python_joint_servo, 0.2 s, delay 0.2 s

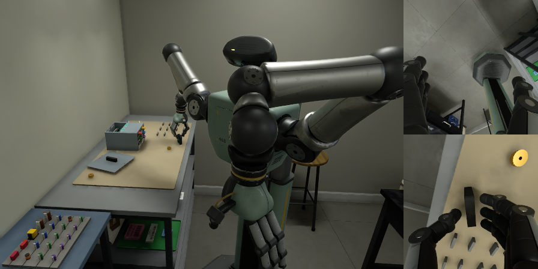R joints 8 129 -131 104 31 26 97, -123 -665 68, 6 -2 -100, 94 -34 6, 29, tips 0 -24 145, 23 23 147, 0 22 147, -23 22 147. L joints -24 142 34 100 -79 45 -139, 495 340 330, 0 0 -100, 0 -100 0, 126, tips 0 76 145, 23 -74 147, 0 -74 147, -23 -74 147. Torso joints 692. Base. Camera 818 574 718, -62 -68 -39, -74 67 2
right.servo_j([0.144, 2.250, -2.295, 1.813, 0.539, 0.451, 1.697])
right.gripper.move(0.029)
right.move_thumb(0.000, -0.024, 0.145)
right.move_index(0.023, 0.023, 0.147)
right.move_middle(0.000, 0.022, 0.147)
right.move_ring(-0.023, 0.022, 0.147)
left.servo_j([-0.423, 2.478, 0.601, 1.738, -1.372, 0.783, -2.422])
left.gripper.move(0.126)
left.move_thumb(0.000, 0.076, 0.145)
left.move_index(0.023, -0.074, 0.147)
left.move_middle(0.000, -0.074, 0.147)
left.move_ring(-0.023, -0.074, 0.147)
torso.move(0.692)
base.move(0.000, 0.000, 0.000)

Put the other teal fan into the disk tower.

right.servo_j([0.143, 2.251, -2.294, 1.814, 0.539, 0.450, 1.697])
right.gripper.move(0.018)
right.move_thumb(0.000, -0.019, 0.145)
right.move_index(0.023, 0.018, 0.147)
right.move_middle(0.000, 0.017, 0.147)
right.move_ring(-0.023, 0.018, 0.147)
left.servo_j([-0.422, 2.478, 0.601, 1.739, -1.372, 0.783, -2.421])
